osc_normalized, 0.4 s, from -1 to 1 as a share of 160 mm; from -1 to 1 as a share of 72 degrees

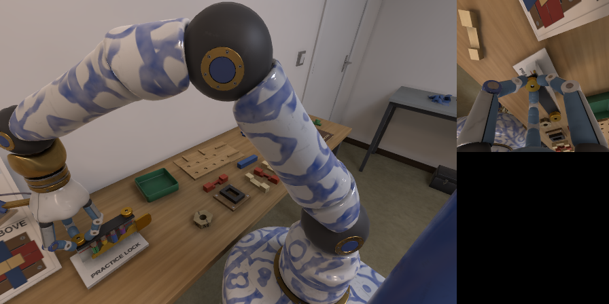R 400 365 107, -1 -1 -100, 63 -78 0, 19, tips 0 -19 146, 16 7 146, -14 10 147. Base. Camera -22 335 529, 63 -56 -54, -64 -77 5

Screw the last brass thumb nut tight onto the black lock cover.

[0.000, -0.001, 0.002, 0.000, -0.003, -0.279, 0.94, 0.000, 0.000, 0.000, 0.000, 0.006, -0.006, -0.007, -0.007, -0.006, 0.000, 0.000, 0.000]
